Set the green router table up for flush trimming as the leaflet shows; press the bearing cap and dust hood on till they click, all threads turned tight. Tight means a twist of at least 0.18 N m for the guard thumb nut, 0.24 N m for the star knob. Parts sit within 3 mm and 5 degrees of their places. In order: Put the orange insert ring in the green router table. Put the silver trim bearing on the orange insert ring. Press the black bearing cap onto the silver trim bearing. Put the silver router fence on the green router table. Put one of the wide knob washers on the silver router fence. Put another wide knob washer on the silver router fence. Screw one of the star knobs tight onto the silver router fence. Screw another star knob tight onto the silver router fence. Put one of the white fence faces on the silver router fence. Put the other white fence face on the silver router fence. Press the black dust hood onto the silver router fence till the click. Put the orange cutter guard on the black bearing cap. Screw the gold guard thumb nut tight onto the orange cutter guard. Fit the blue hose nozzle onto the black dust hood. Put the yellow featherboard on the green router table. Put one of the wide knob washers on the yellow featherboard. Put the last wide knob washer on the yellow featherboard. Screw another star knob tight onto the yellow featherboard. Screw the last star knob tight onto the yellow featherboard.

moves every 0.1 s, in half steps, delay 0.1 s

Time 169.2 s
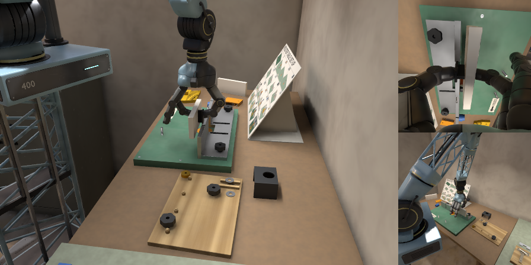C526 R500597480500600500401500516028t500473657i530595677m500523660r470595676e454432432

R507502497
R508504496506500502500
R508504499506500502500
R510504497506500502500
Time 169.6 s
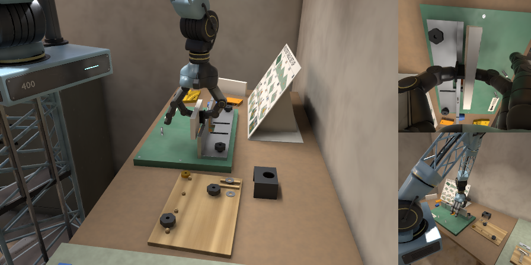C526 R501598479499600503401499515028t500473657i530595677m500523660r470595676e455434429

R507506497504500501500
R503508500
R498506499
R499504494
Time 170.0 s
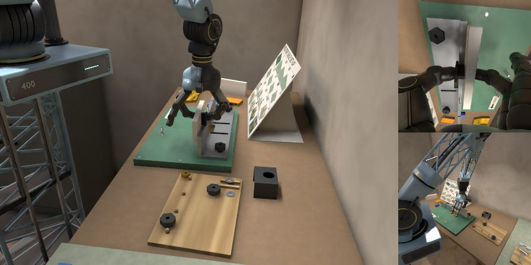C526 R502599479498600506401497515028t500473657i530595677m500523660r470595676e456437425

R499504494497500500500
R500506500492500501500
R501508506489500502500
R499512504492500501500
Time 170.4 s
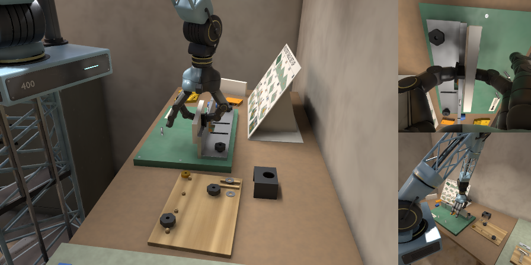C526 R502600478498600503401497515027t500473657i530595677m500524659r470595676e457437427

R499510502494500501500
R500508500
R500508500
R500510500
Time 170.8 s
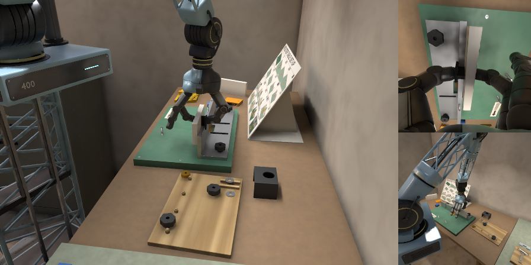C526 R502602479497600499401497515027t500473657i530595677m500523660r470595676e460437432

R500510500
R500510500
R500510500
R500510500
